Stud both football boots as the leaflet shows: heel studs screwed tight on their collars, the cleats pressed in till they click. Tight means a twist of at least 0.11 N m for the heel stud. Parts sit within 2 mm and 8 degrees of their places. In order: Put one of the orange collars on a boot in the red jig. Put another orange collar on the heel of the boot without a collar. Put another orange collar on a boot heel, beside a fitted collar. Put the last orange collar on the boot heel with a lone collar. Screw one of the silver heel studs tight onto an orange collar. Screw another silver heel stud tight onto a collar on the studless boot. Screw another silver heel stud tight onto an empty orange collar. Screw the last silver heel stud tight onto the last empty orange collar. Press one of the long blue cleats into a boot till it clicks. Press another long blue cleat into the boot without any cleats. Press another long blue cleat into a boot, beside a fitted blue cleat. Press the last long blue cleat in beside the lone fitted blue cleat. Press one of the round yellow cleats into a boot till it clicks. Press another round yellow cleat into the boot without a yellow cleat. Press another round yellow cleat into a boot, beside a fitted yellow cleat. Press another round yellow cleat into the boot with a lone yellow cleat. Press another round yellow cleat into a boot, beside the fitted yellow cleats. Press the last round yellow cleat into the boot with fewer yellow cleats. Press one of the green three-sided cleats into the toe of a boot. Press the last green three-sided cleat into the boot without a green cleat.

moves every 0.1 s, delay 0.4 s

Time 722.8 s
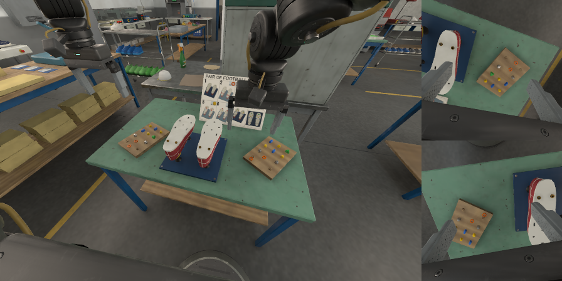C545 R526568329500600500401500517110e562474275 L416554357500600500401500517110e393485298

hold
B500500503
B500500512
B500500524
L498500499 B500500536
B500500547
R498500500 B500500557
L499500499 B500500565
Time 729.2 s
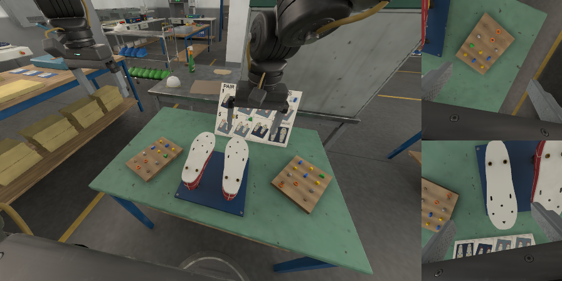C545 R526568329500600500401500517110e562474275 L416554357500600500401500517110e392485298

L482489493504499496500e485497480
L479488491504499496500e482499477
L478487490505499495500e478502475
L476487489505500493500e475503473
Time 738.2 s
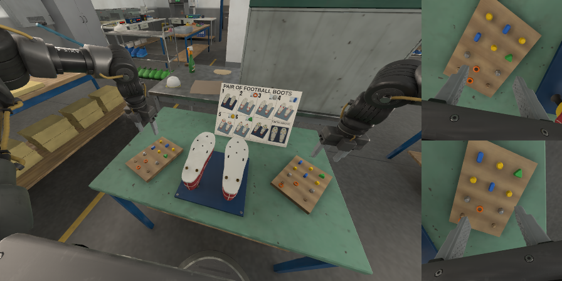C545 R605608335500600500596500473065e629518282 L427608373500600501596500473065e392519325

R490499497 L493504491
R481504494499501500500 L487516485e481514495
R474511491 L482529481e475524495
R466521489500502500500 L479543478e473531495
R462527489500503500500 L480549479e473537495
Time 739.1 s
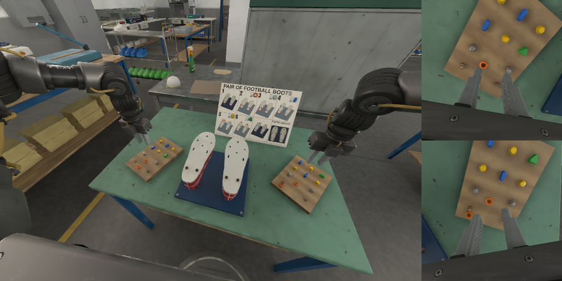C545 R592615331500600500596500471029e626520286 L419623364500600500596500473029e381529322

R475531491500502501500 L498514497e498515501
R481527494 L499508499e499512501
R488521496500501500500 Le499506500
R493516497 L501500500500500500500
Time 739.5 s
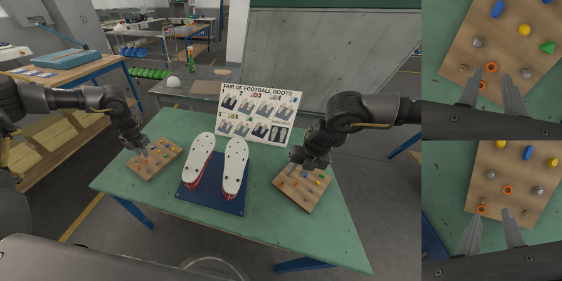C545 R579628327500600500594500467029e622530295 L415636359500600500596500473029e376539321

R497510498
R500506499
hold
R500501500
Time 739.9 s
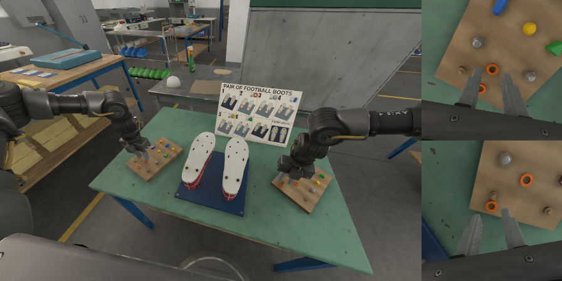C545 R573637325500600500594500465029e619536299 L415638359500600500596500473029e375542321

R500500500
hold
L500500500
hold
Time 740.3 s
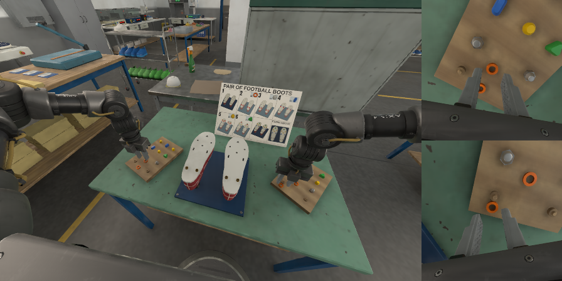C545 R573638325500600500594500465029e618537300 L415638359500600500596500473029e375542322

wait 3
L500505500
L500510500
L500513500
L500513500
L500511500
L500508500
L500505500
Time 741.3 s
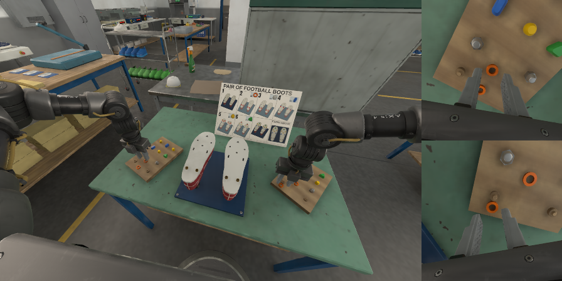C545 R573638325500600500594500465029e618537300 L415641359500600500596500473029e376543322

L500503500
L500502500
hold
hold
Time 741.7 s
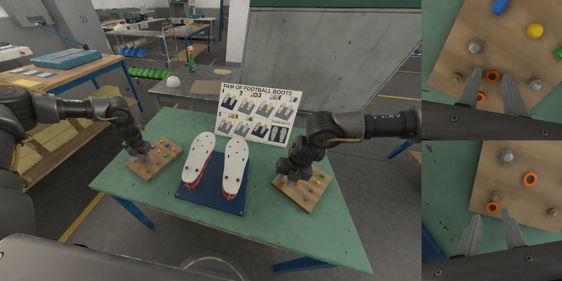C545 R573638325500600500594500465029e618537300 L415644359500600500596500473029e376545323

hold
hold
hold
L500500500500500500471
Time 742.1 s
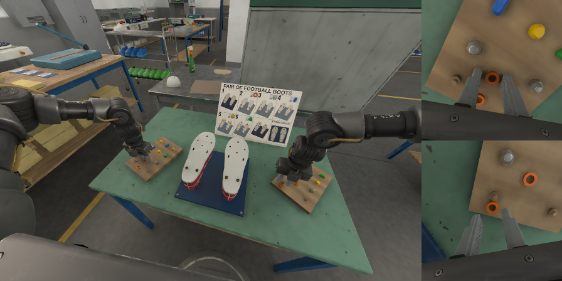C545 R573638325500600500594500465029e618537300 L415645359500600500596500473029e376546323

hold
hold
hold
hold
hold
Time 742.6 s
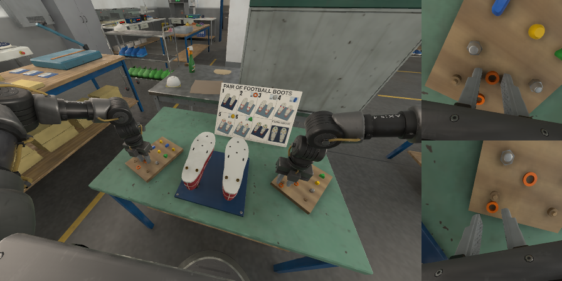C545 R573638325500600500594500465029e618537300 L415645359500600500596500473028e376546323

L500497499
L500492499
L500483500
L501472500
L502461499
L505451498
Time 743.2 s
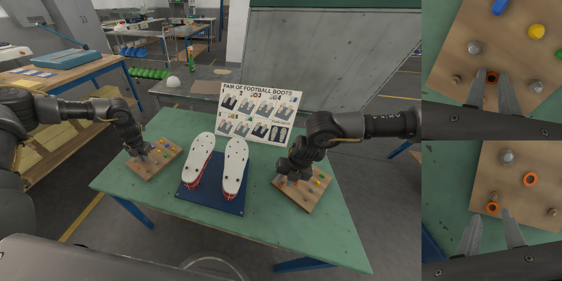C545 R573638325500600500594500465029e618537300 L415645359500600500596500473018e376545322

L509446495
L516446492e506465495
L522449488e512459496
L529454484e516461498
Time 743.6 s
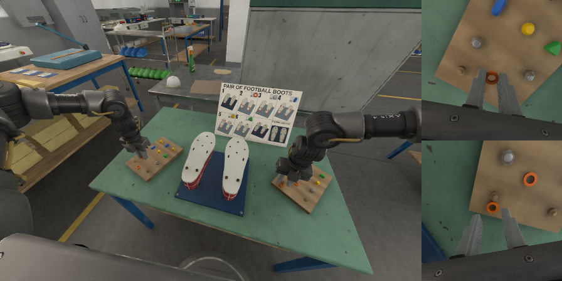C545 R573638325500600500594500465029e618537300 L415633359500600501596500473018e375538320

L536461481499500500500e520462499
L542468478e525466502
L545476476e527473505
L549483474e529481508
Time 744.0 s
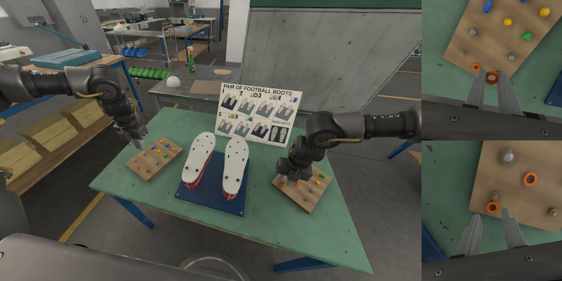C545 R573638325500600500594500465029e618537300 L422613356500600501596500473018e378525318

L550490474e532486511
L552495473e536488513
L552499473e539491515
L551502473e542493515
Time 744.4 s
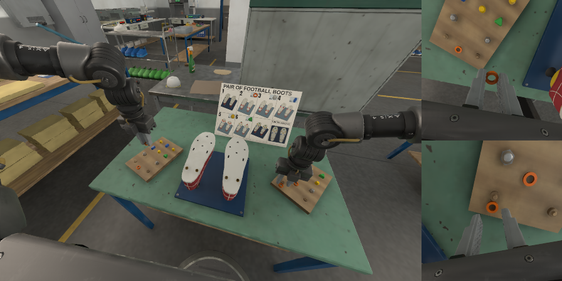C545 R573639325500600500594500465029e618537300 L438601347500600501596500473018e388513320

L550505474e544496515
L548507475e546498513
L544508476e544500511
L538508479e539501509
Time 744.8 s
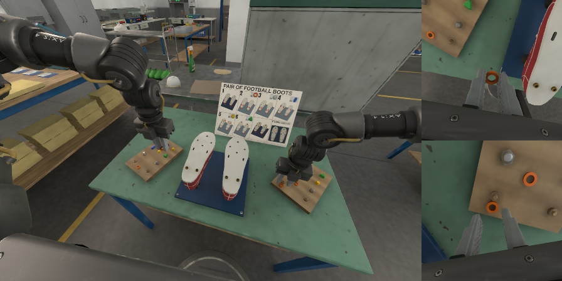C545 R573638325500600500594500465029e618537300 L457599337500600500596500473018e403509325

L530507483e532502507
L522506489e524502504
L515504492
L509502495
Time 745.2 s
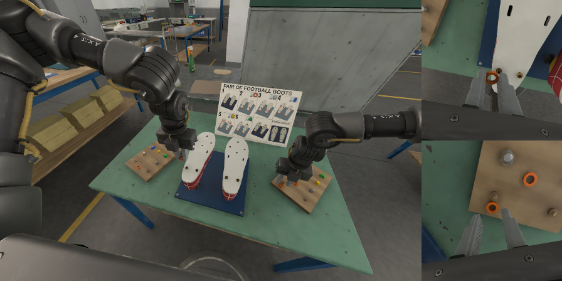C545 R573638325500600500594500465029e618537300 L475602327500600500596500473018e420509329

L505501497
hold
hold
hold
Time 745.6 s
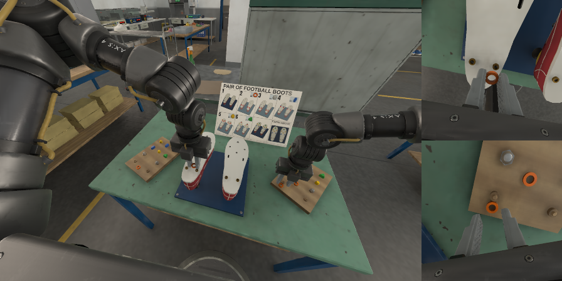C545 R573638325500600500594500465029e618537300 L483604323500600500596500473018e428509330

R501500500500509500500 L499505503
R502500501500518500500 L499511504
R502500502500524500500 L499515505
R501500502500524500500 L500514503
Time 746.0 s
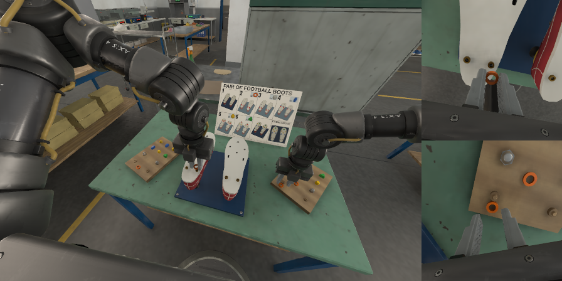C545 R573638325500600500594500465029e618537300 L484604322500600500596500473018e428509331

R501500501500517500500 L500512501
R501500500500509500500 L500509500
R500500500500503500500 L500506500
L500504500
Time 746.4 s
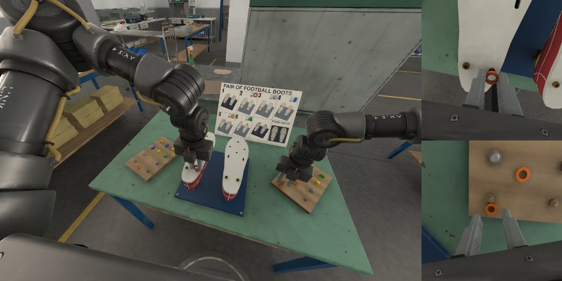C545 R574638326500600500581500442029e619538299 L484609324500600500596500473018e429513332

hold
R500499500
hold
hold
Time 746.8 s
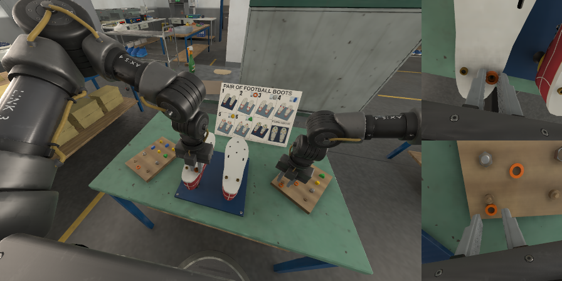C545 R574638326500600500576500435029e620539299 L484612324500600500596500473018e430515334

hold
R500505500
R500510500
R500514499e496505504
R500513499e498506503
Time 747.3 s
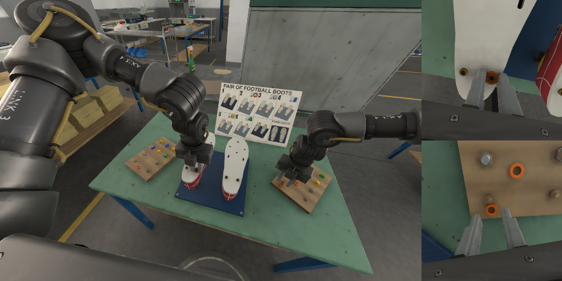C545 R574638326500600500576500435029e620539299 L484612324500600500596500473018e430515334

R500511500
R500508500
R500505500
R500504500
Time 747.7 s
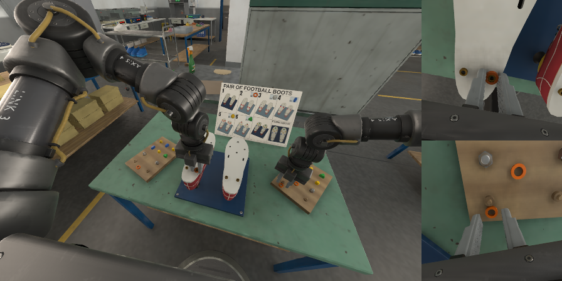C545 R574642326500600499576500435029e619541300 L484612324500600500596500473018e430515334

hold
hold
hold
R500500500500500500471 L500500500500500500511
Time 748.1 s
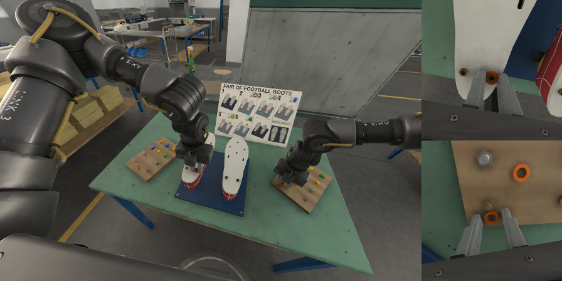C545 R574645326500600500576500435029e619543300 L484612324500600500596500473018e430516334

hold
hold
hold
hold
hold
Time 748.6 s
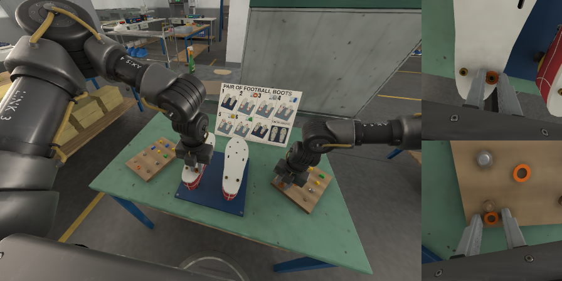C545 R574645326500600500576500435029e619543301 L484612324500600500596500473020e430516334

R500497500 L500496500
R500490500 L500490500
R499479500 L498480501
R498467499 L495470501
